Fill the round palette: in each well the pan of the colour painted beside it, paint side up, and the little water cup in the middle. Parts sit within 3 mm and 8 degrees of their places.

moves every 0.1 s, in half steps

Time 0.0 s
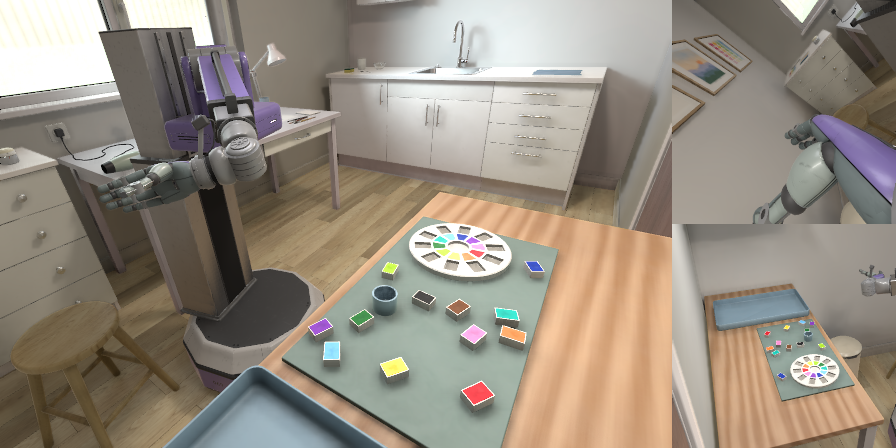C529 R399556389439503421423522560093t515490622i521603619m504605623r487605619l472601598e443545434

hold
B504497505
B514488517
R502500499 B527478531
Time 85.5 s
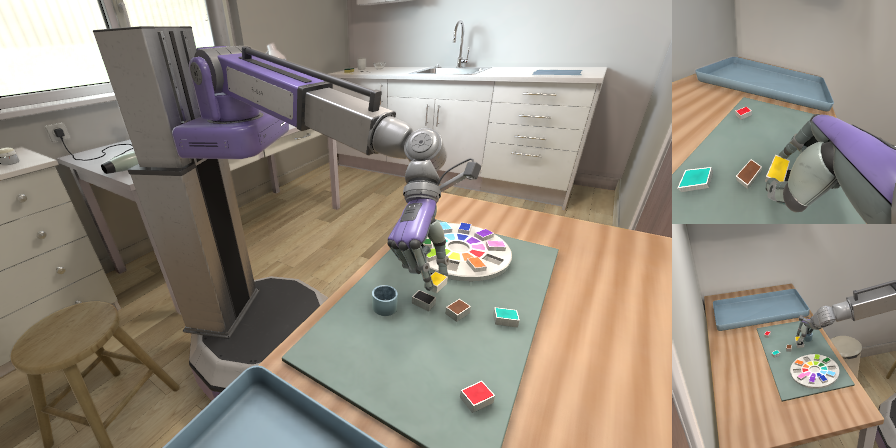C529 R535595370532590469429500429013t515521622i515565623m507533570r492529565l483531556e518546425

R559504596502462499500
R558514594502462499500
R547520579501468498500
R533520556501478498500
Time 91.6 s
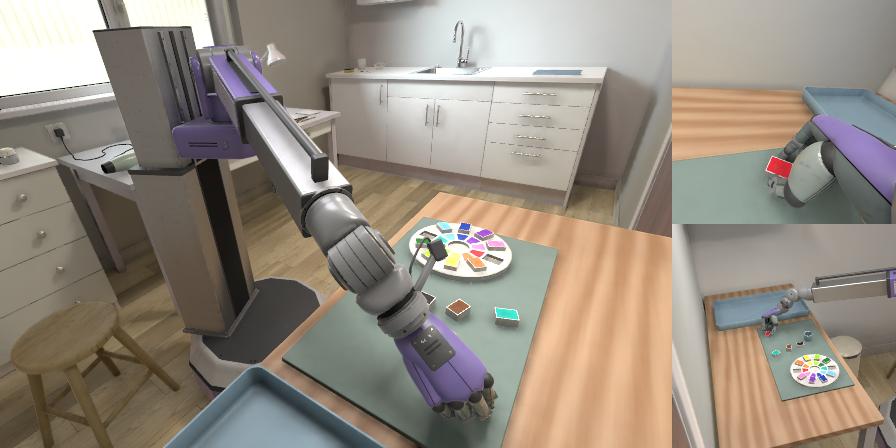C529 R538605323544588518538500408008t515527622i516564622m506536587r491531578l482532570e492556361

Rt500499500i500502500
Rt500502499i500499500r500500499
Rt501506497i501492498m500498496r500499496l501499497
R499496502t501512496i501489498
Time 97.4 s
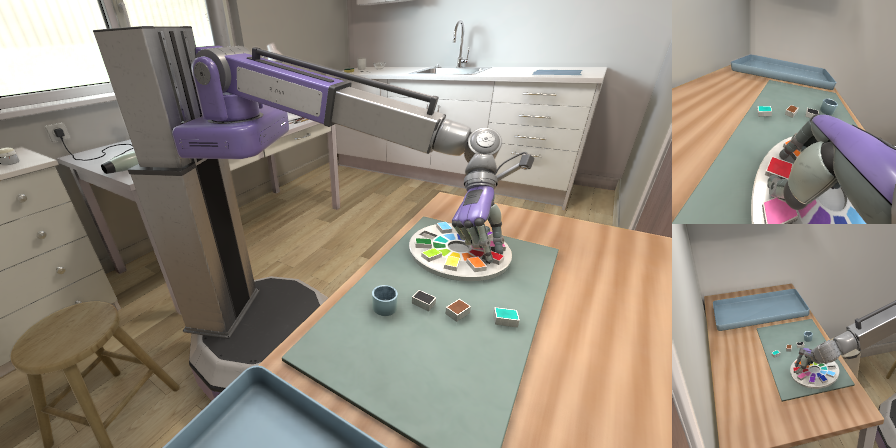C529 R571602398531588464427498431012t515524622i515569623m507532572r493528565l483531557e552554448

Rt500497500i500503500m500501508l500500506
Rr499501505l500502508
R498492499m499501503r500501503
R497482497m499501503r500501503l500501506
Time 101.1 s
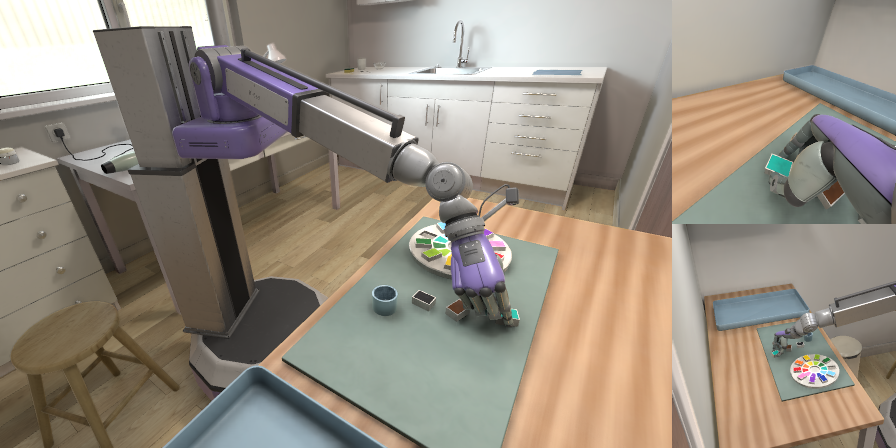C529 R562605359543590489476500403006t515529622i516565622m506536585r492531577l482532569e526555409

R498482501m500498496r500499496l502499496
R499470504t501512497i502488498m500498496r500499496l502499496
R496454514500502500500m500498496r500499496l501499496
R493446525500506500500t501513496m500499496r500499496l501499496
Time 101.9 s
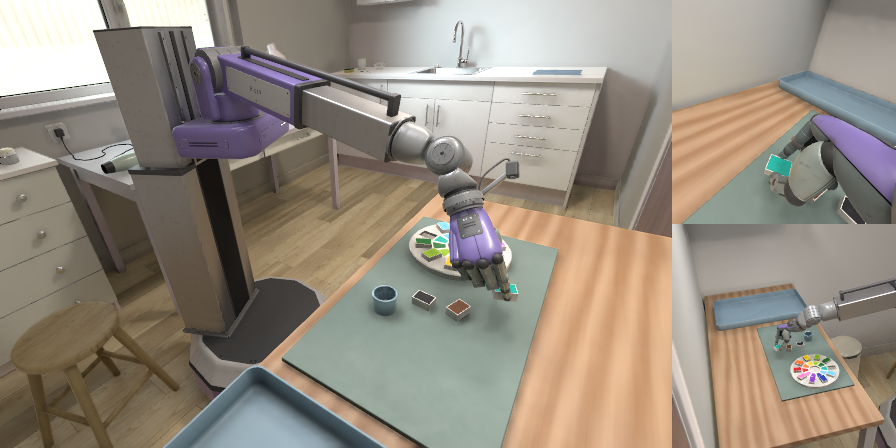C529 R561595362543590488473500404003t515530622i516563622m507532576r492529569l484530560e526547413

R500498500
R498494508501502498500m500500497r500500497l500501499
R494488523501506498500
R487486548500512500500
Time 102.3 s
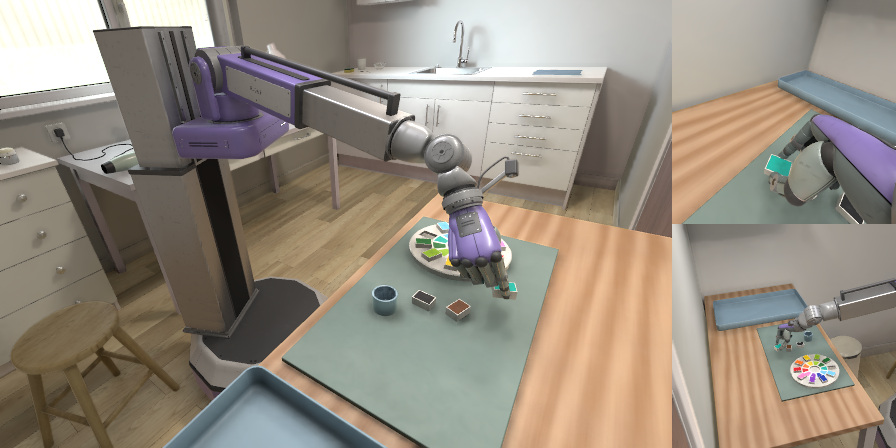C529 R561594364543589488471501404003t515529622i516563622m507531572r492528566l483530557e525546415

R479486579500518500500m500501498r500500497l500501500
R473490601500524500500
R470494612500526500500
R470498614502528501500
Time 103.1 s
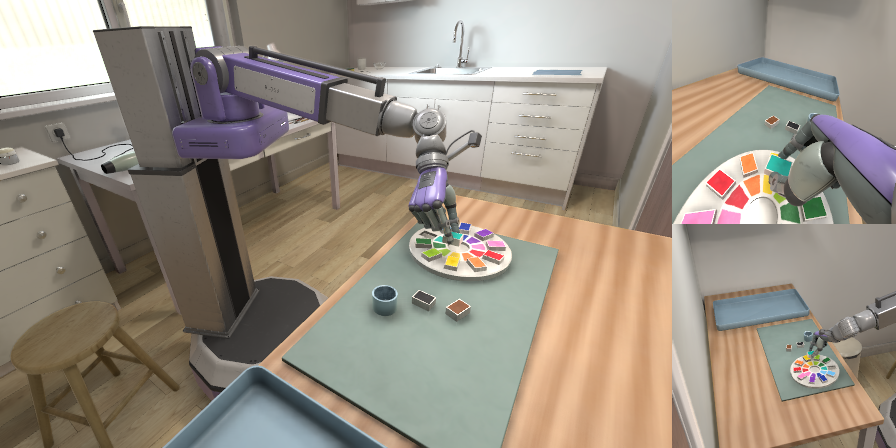C529 R550593404537589474441501419003t515529622i516563622m507532570r492528564l483531557e524544454

R471528610502528501500
R477534593502524501500
R483530566502516501500
R490522537504510501500
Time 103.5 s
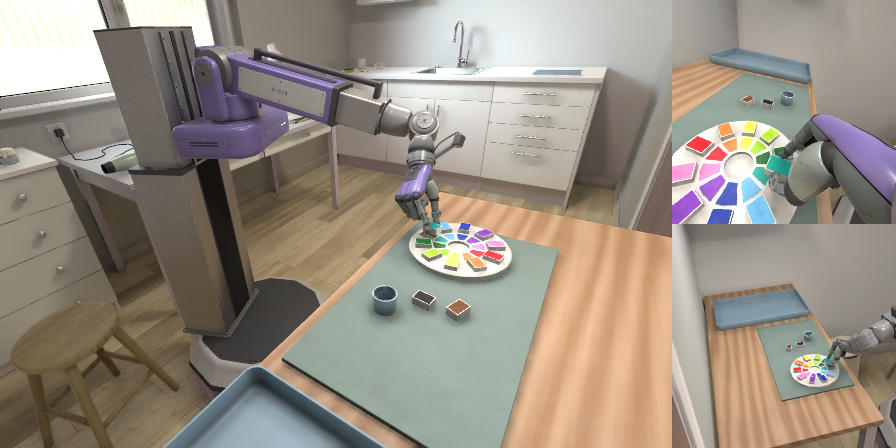C529 R545598422533589469429502430003t515529622i516563622m507532570r492528564l483531557e524548469

R493518517
R499512504
R500508500
R500506500
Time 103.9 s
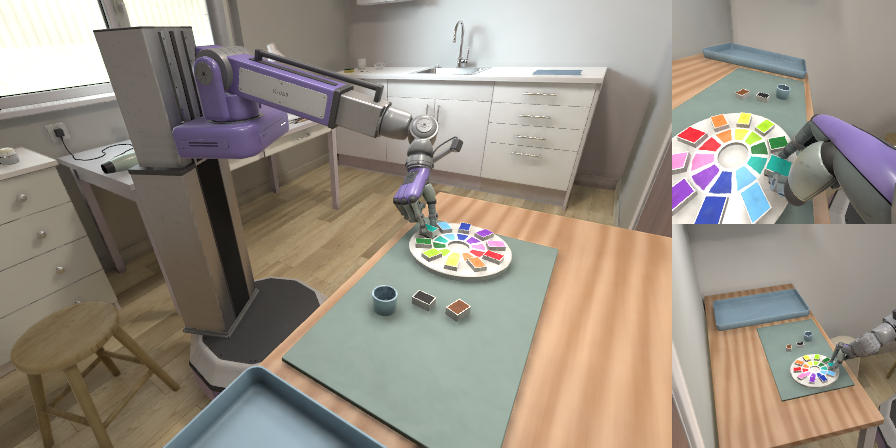C529 R545601424532590469427502431003t515529622i516563622m507532570r492528564l483531557e524550471

R498504499
R498502499
hold
hold
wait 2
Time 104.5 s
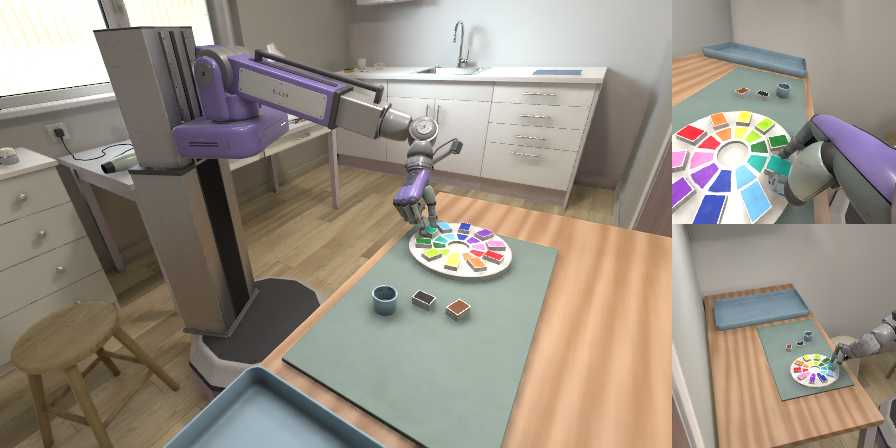C529 R545602424532590469427502431003t515529622i516563622m507532570r492528564l483531557e524551471

hold
R499500498
hold
Rt503513496i501490498r499501499l501500500
hold
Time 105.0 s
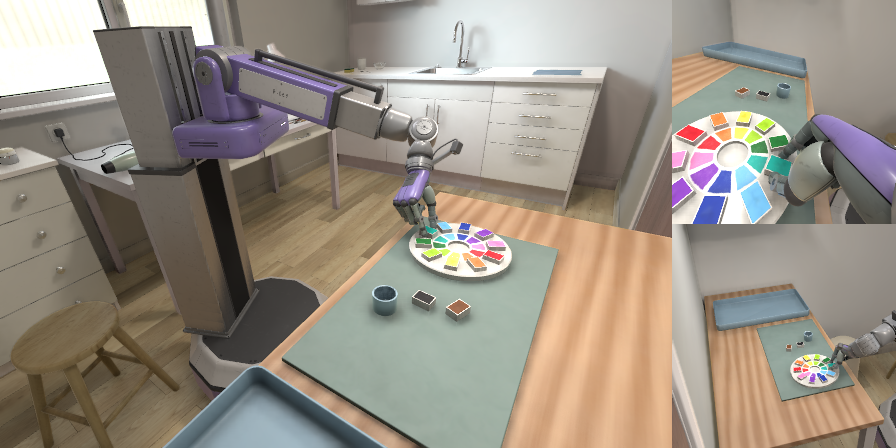C529 R545602424532590469427502431004t516529622i516563622m507532570r492528564l483531557e524551470

hold
Rt501507498i500495499r500500499
R500500500t499500500i501500500r500499500l500500501
Ri500501500l500500501
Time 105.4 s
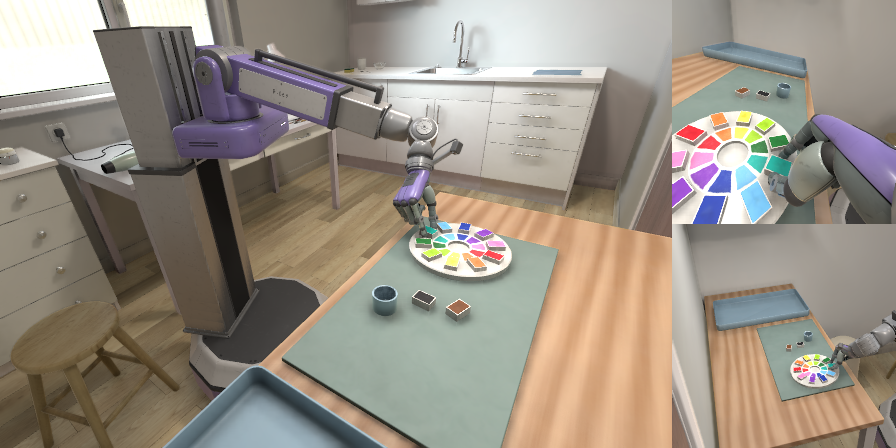C529 R545602424532590469427502431005t515528622i516564623m507532570r492528564l483531557e524551471

R498500499t500499500
R498500499i500501500
Rt500499500i500501500
Rt500495499i500505500m500500501r500501500
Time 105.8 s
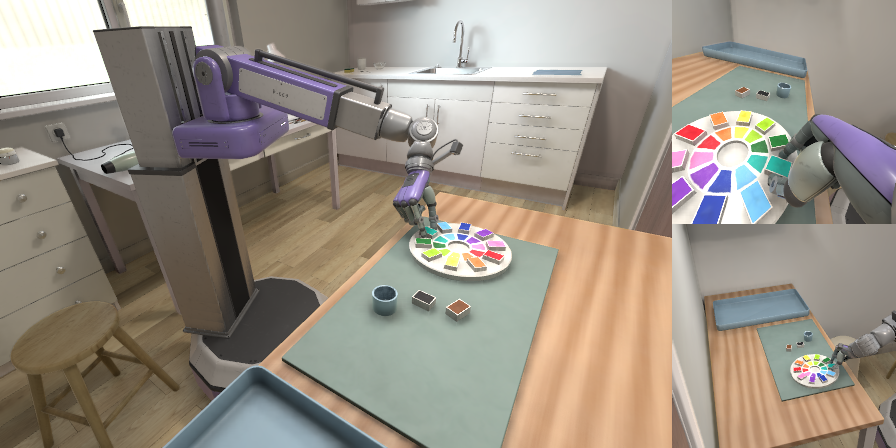C529 R545602424532590469427502431007t515527622i516566623m507532570r492528565l482531557e524551470

Rt500494499i499507500m500500503r500500503l500501504
Rt500496500m500502510r499502507l500500506
Rt500499500m500501507r500501507l500500510
Ri500501500m500503511r500501505l500500506
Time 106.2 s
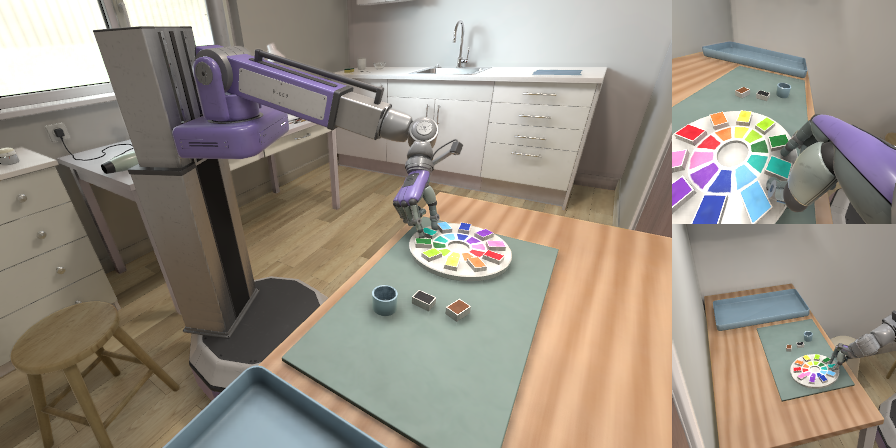C529 R545602424532590469427502431016t515522622i515572623m507534578r492529572l482531564e524551471

R499492498t500501500r500501503
R497482497m499502507r499501503l500500504
R490470485t500495500i500505500r499501503l500501504
R478462465500498500500t500491500i500508500r500501503
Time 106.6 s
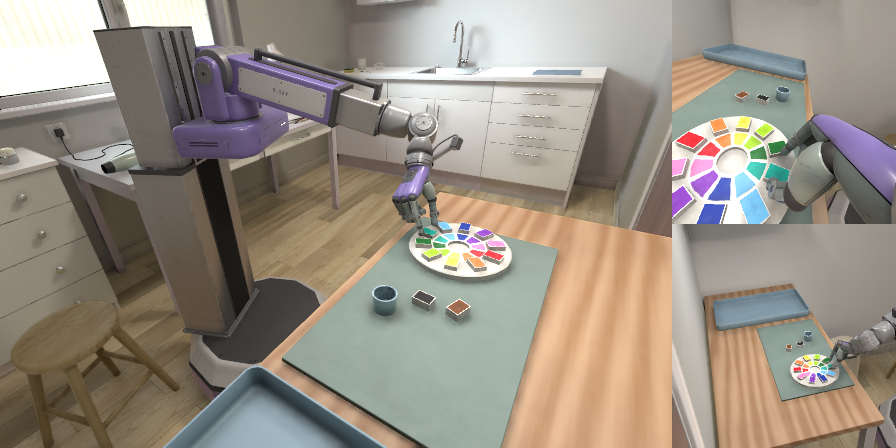C529 R543598422532590470428502431020t515521622i515575623m506536586r491531576l482531569e523549470

R466466441499496502500t500491500i500509500m500501501r500501502l500501502
R454480424l500501502
R449492412499496502500
R446498407499496502500
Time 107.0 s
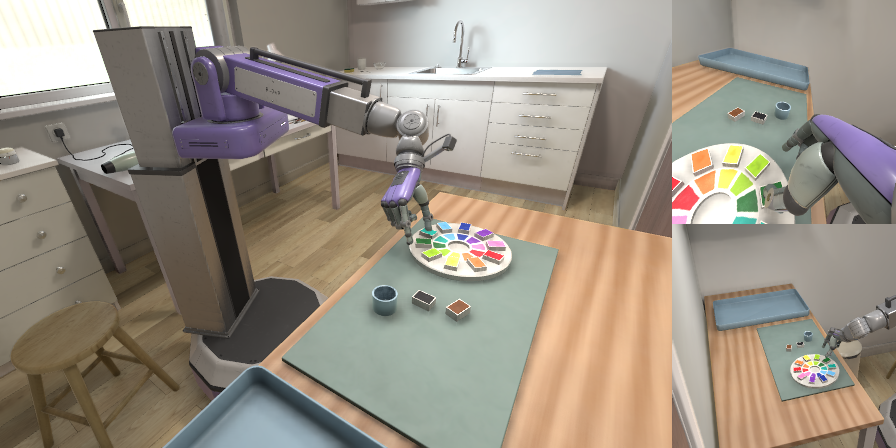C529 R535595407532590471430502429031t515514622i515582623m506537587r491531578l481532570e516545458

R446498407499496502500
R444498407499498502500
R446498407501496502500
R444500407
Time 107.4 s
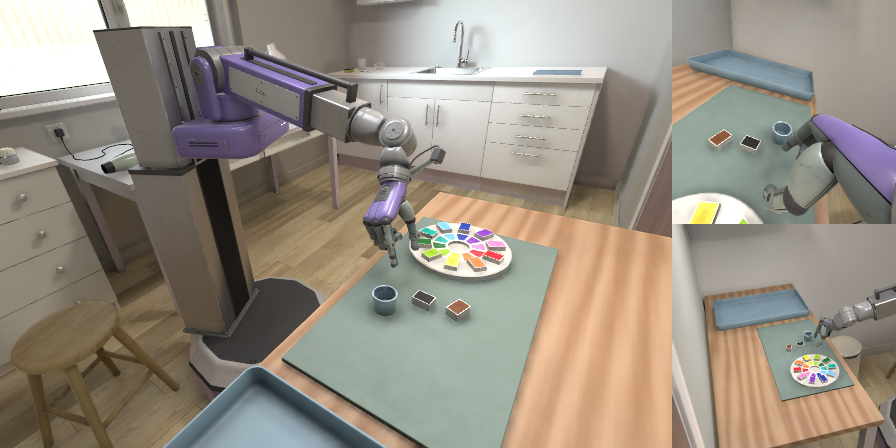C529 R525595390531591472431501427031t515513622i515582623m506537587r491531578l481532570e507545442

R445500411499496502500
R447502411
R456502424499498504500
R469504446499498502500
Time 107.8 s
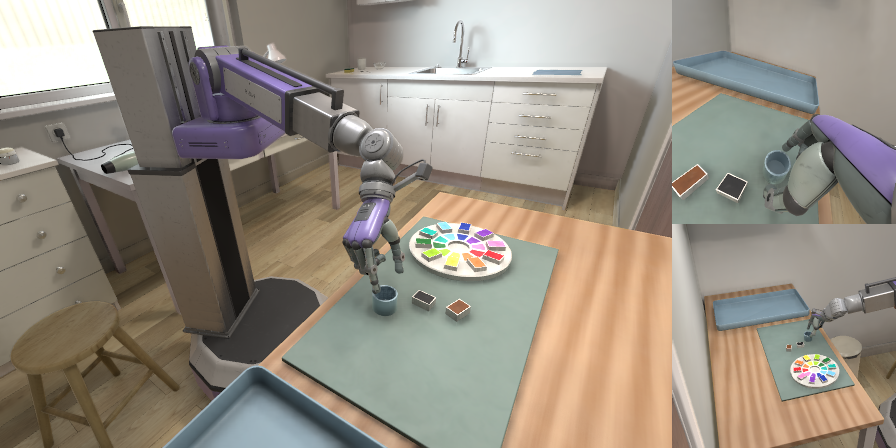C529 R515595372530592474433500426031t515513622i515582623m506537587r491531578l481532570e500545428

R483504471
hold
hold
hold
hold
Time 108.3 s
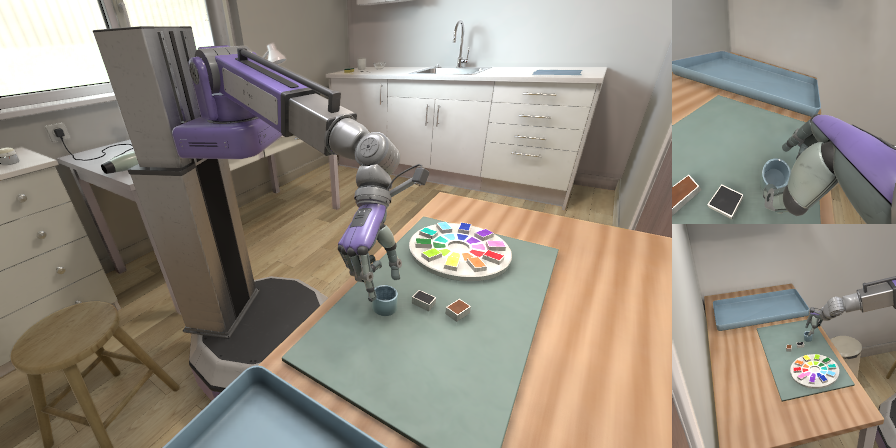C529 R513596369530592473433500426031t515513622i515582623m506537587r491531578l481532570e498546424

hold
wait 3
R499514502
R499526502
R499530502
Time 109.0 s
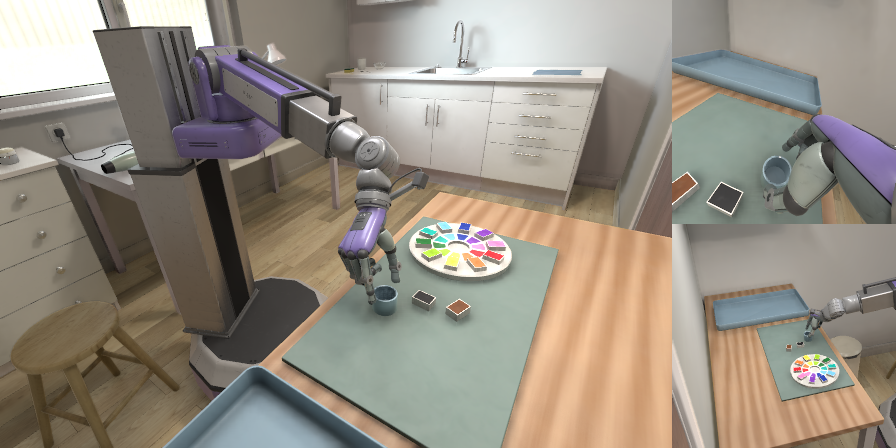C529 R513599369530592473433500426031t515513622i515582623m506537587r491531578l481532570e498548424

R500524500i500497500
R500516500t500504500i500494500
Rt500507500i500491500
Rt500510500i500489500
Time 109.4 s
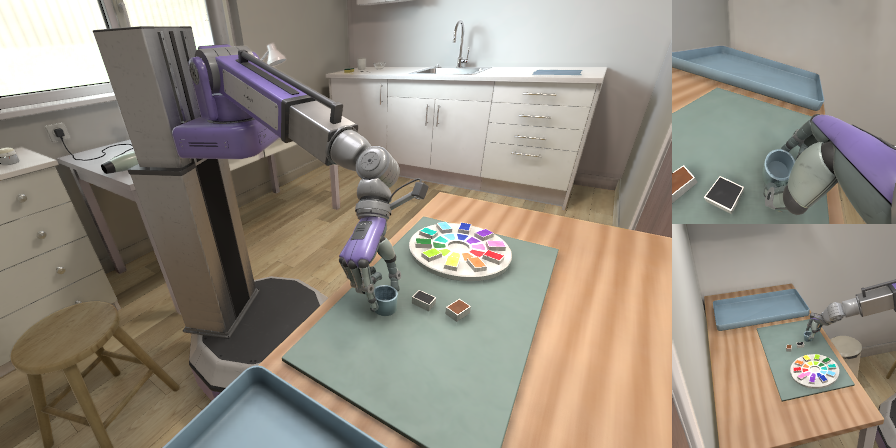C529 R513602369530592473433500426025t515517622i515577623m506537587r491531578l481532570e498551424

Rt500508500i500495500
Rt500497500i500499500
Rt500501499i500494499m500499498r500499498l501500499
Rt501506498i501489498m500498496r500499496l502499496
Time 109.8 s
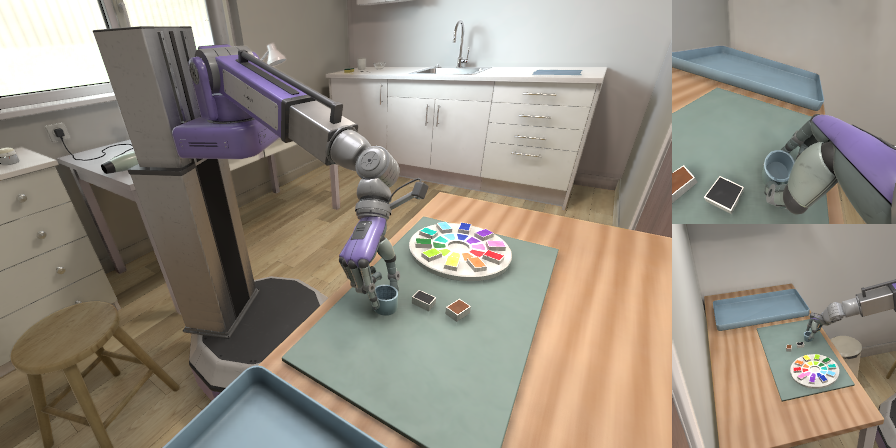C529 R513602369530592473433500426022t515517622i515572623m506536586r491531577l482532570e498551424

R498494499t501510498i501489499m500498496
R498484501t501513498i501490499m500498496r500499496l502499496
R501472502i501490499m500498496r500499496l502499496
R510460511t501514497i501487498m500499496r500499496
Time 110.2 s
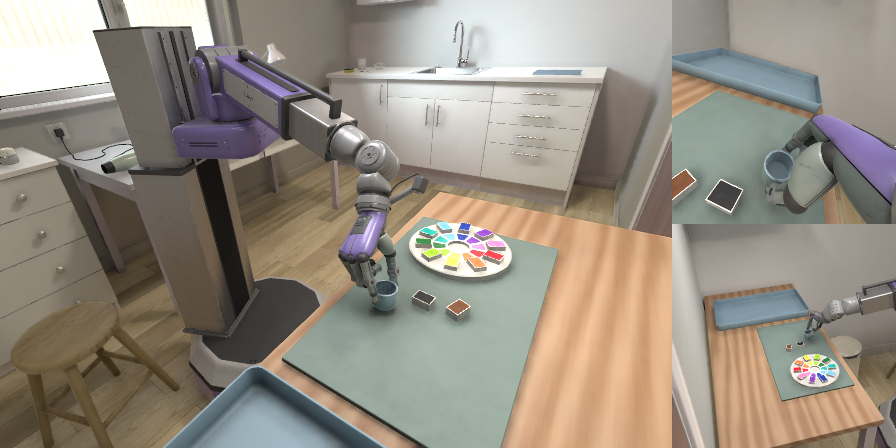C529 R514599370530592473433500426019t515519622i515572623m506534581r492530573l483531564e498549424

R518454517m501499496r500499496l501499496
R514466516m501499496r500499496l501499496
Rt501512498m500499496r500499496
R500496500m500499496r500499496l500500498
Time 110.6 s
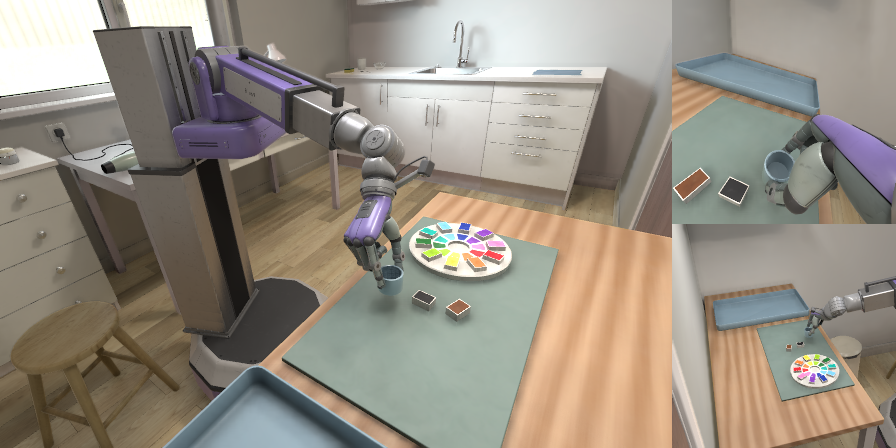C529 R516594372530592473433500426018t515519622i515572623m507533576r492529569l484530559e500544427

R500498500500498500500m500499496r500499496
Rm500499496r500500496l500501499
hold
R505496505t501513497m500500497r500500497l500501499
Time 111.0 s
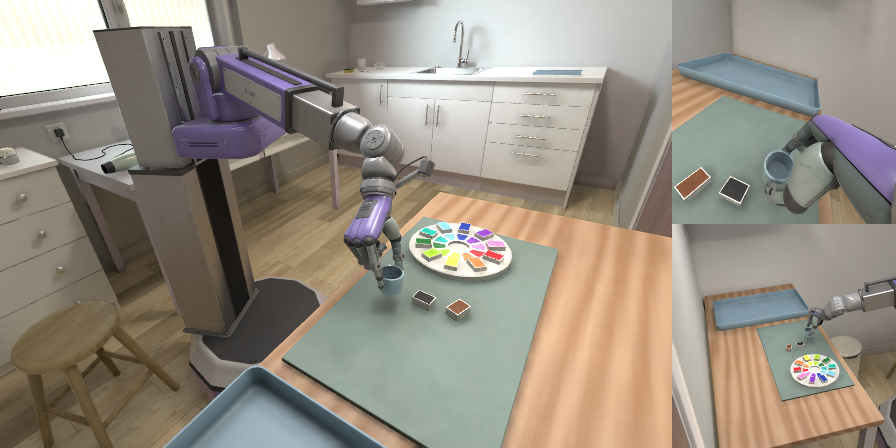C529 R516593372530592474434500425018t515519622i515571623m507532572r492528566l483530558e500544427

R513488514
R532484529
R552484547500498500500
R565488561500496500500t500512498r500501498
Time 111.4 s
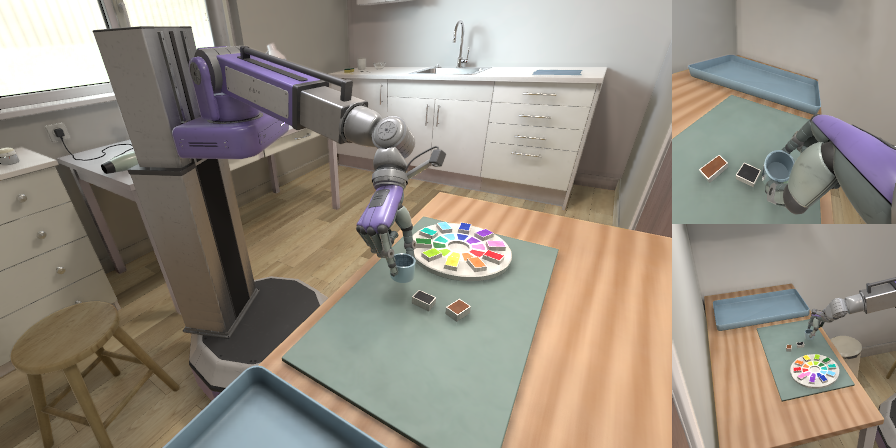C529 R524591379530592474434500425018t515519622i515572623m507532570r492528565l483531557e505542431

R573494569500494500500
R574498571500494500500
R575498569
R575500569501496498500
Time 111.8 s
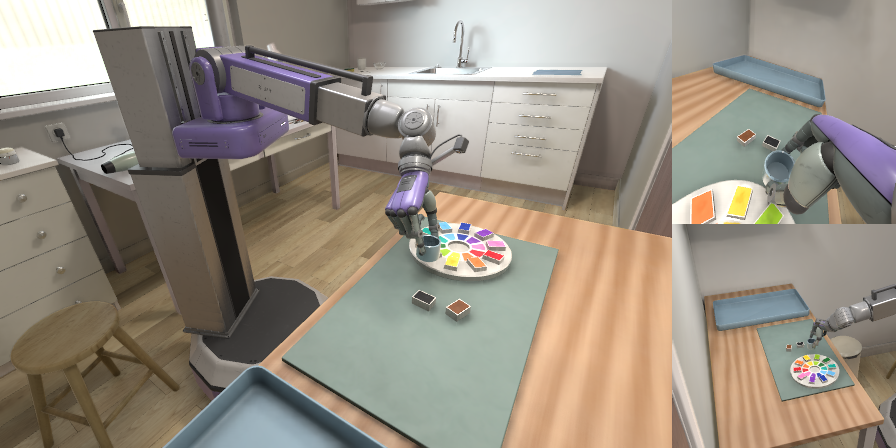C529 R538590393531592474437499423018t514519622i515571623m507532570r492529564l483531556e516541443

R577504570501494498500
R575514569
R571526567502494501500
R560532555
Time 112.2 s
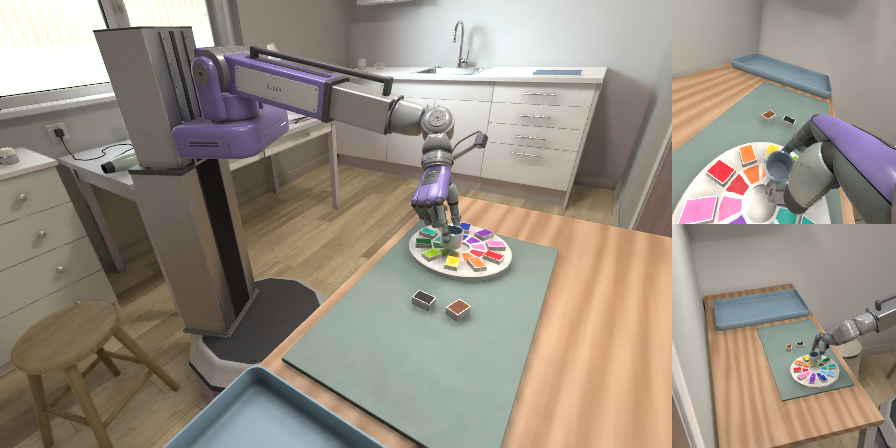C529 R553594407532592476439500420018t514518622i515571623m507532570r492529564l483531556e528544454

R542526538t502513497
R523516523501498498500
hold
hold
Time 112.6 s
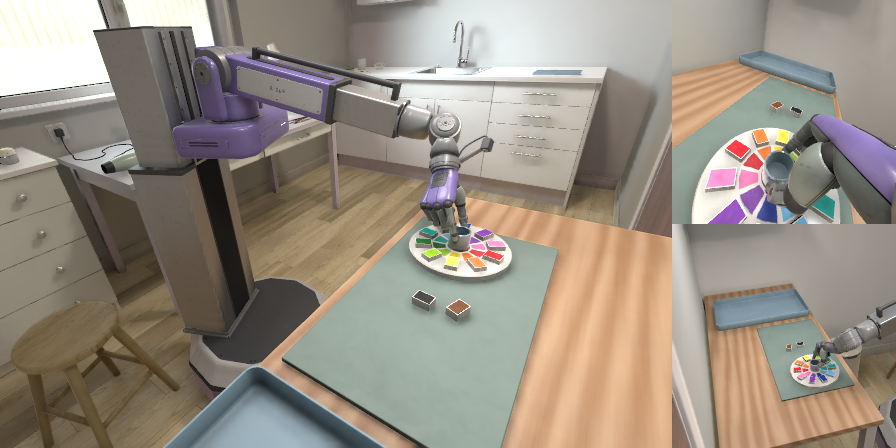C529 R558598411532591476440500420018t515519622i515571623m507532570r492529564l483531556e533547458

hold
hold
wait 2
R499498498
hold
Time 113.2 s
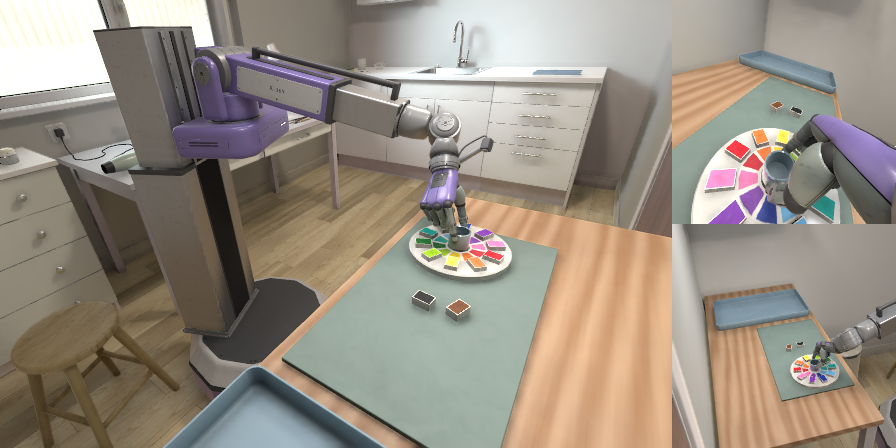C529 R558597411533591476440500420018t515519622i515571623m507532570r492529564l483531556e533547458

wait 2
R498500501
R499502502
R499506502
R500508500
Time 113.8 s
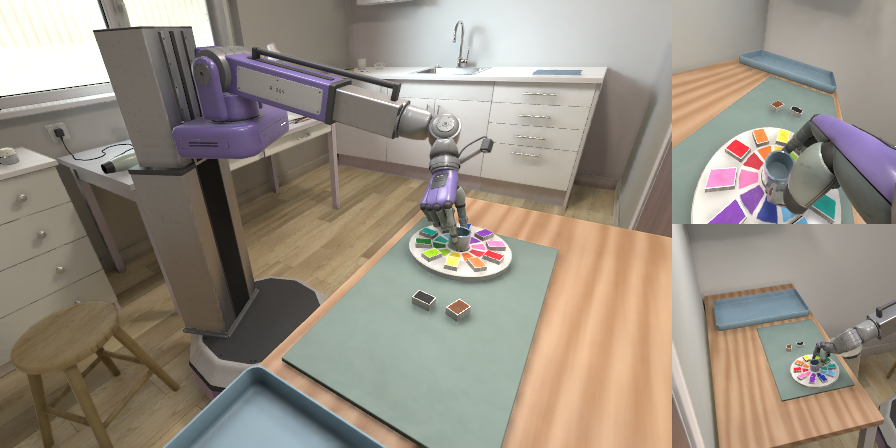C529 R558598411533591476440500420018t515519622i515571623m507532570r492529564l483531556e533548458

R498508499
R498506499
R498504499
hold
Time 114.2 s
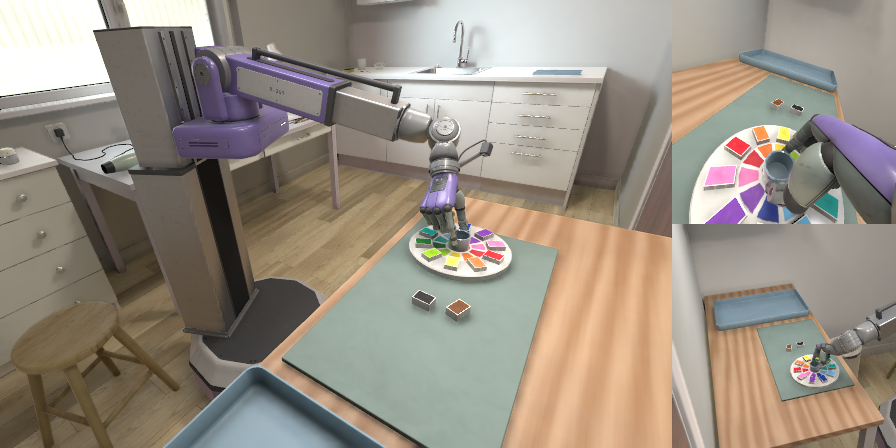C529 R558600411533591476440500420018t515519622i515571623m507532570r492529564l483531556e533549458

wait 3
Rt500509499i501490499
R498500499t500503500i500497500
Rt500499500i500501500r500500499
Rr500501500
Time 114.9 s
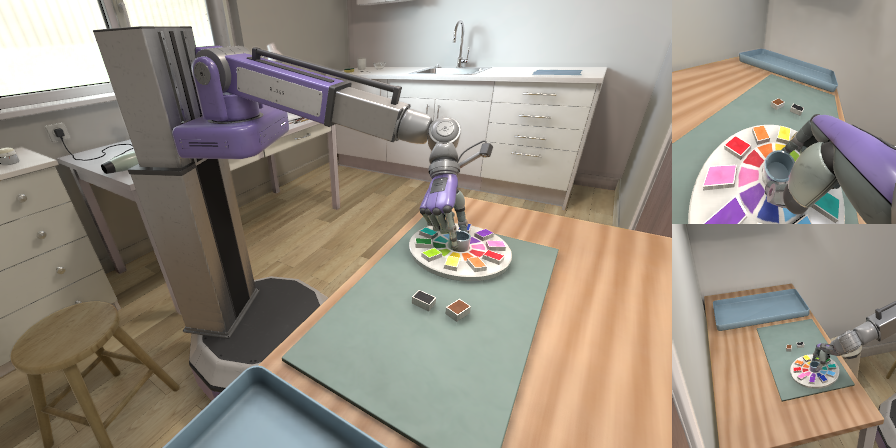C529 R558600411533591476440500420020t515518622i515573623m507532570r492529564l483531556e533550458

Rt500499500r499500500
Rt500499500i500501500r500500499
Rt500497500i500503500r500500499
Rt500494500i500509500m500500503r500500503l500500504
Rm500501506r499501506l500500505
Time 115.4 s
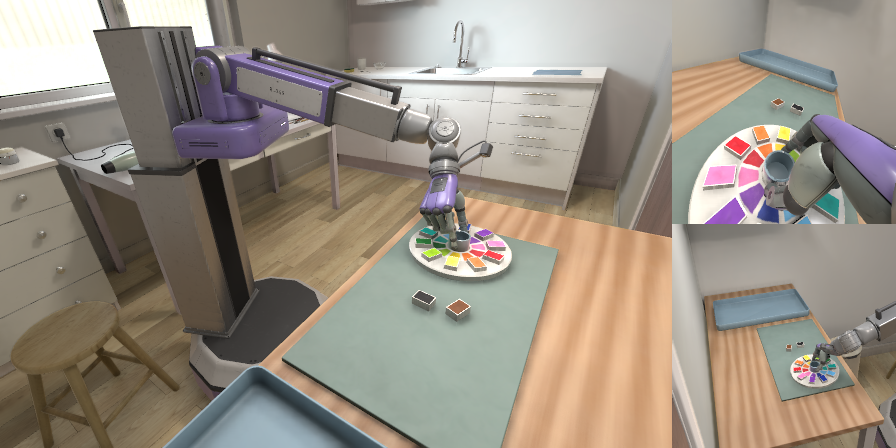C529 R558600411533591476440500420025t514514622i515577623m507532570r492529565l483531557e533550458

Rt500498500m499503512l500501509
Rt500501500l500500505
Rm500502505r500501503l500500506
R498490501m500501503r500501503l500500505
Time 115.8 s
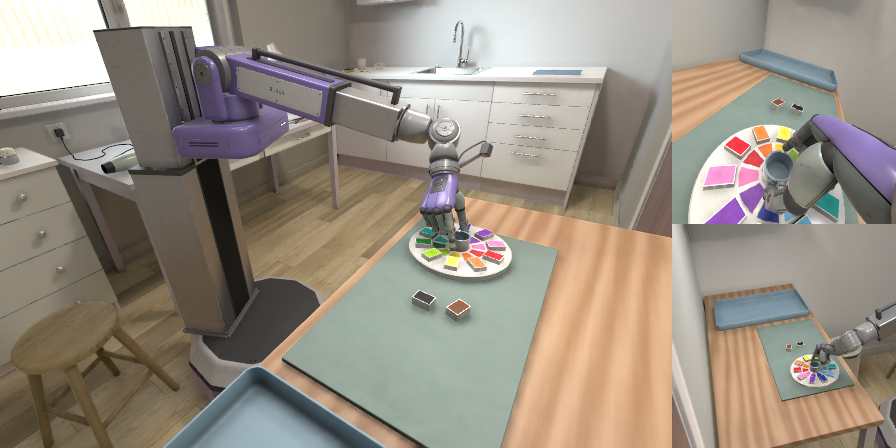C529 R558600411533591476440500420031t514513622i515582623m506535582r492530572l482531564e533550458

R498476499m500501503r500501503
R493452504t500495500i500505499r500501503
R485426510t500492500i500507499m500501503r500500502l500501502
R472408521m500501503r500500502l500501502
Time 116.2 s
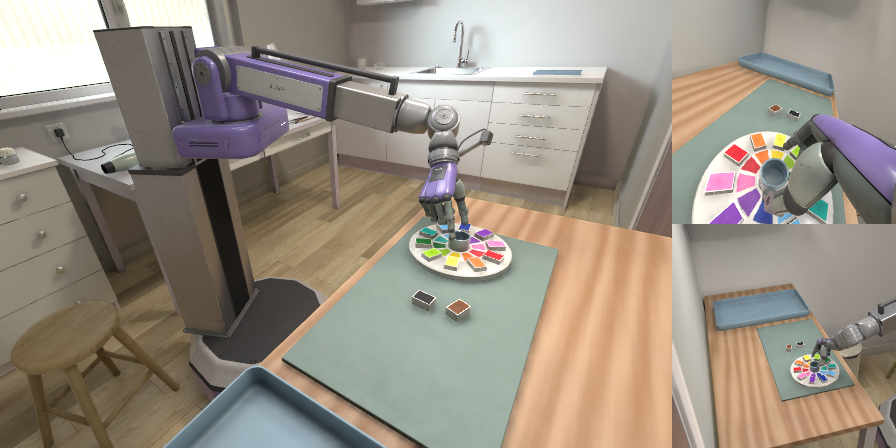C529 R557592411533591476440500420037t514509622i515586623m506536585r492531576l482531568e532542459

R459406530l500501502
R456420532l500501502
R462442525
R475464516
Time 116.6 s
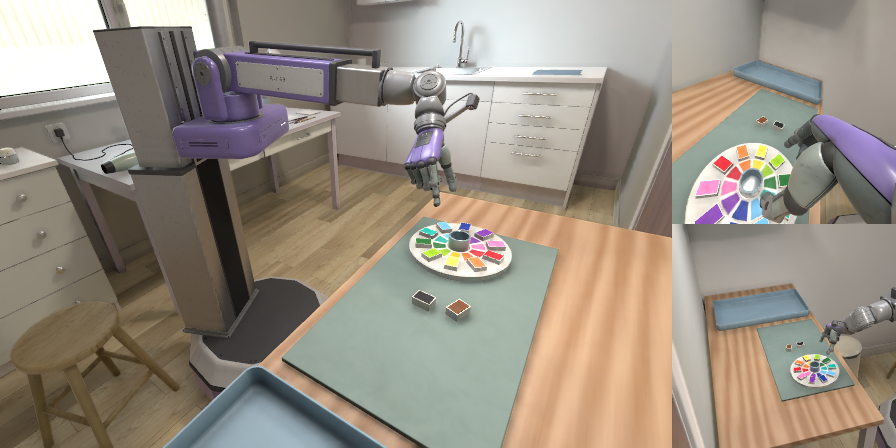C529 R549576417533591476440500420043t515505622i515589622m506536587r492531578l482532570e524529464

R487484509
hold
hold
hold
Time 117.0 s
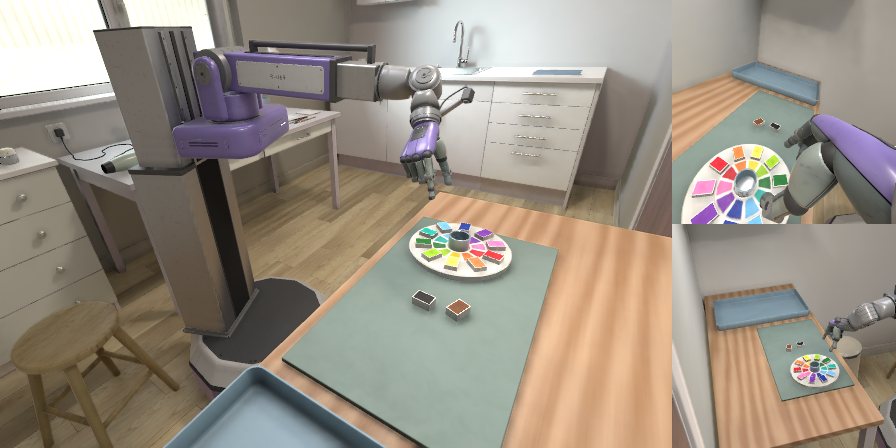C529 R548574418533591476440500420043t515505622i515589622m506536587r492531578l481532570e522527465

hold
hold
hold
hold
